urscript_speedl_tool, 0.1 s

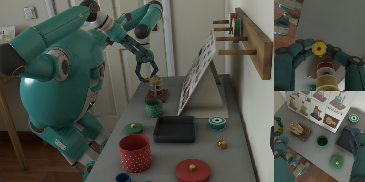R -25 254 1008, 61 74 27, 37 4 -93, 126, tips 0 -75 146, 12 74 147, -12 74 147. L -5 466 1292, -1 100 -2, 99 1 13, 20, tips 0 20 145, 12 -18 146, -12 -17 146. Base. Camera 1287, -5 38 93, 99 12 0

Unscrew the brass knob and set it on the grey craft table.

speedl(in_tool([0.000, 0.000, 0.000, 0.00, 0.00, 0.00]), a=5) # right
rq_move(0) # right
set_thumb([0.000, 0.000, 0.000]) # right
set_index([0.000, 0.000, 0.000]) # right
set_middle([0.000, 0.000, 0.000]) # right
speedl(in_tool([0.010, 0.000, 0.114, 0.00, 0.00, 0.00]), a=5) # left
rq_move(244) # left
set_thumb([0.000, 0.000, 0.000]) # left
set_index([0.000, 0.000, 0.000]) # left
set_middle([0.000, 0.000, 0.000]) # left
set_base([0.000, 0.000, 0.00])
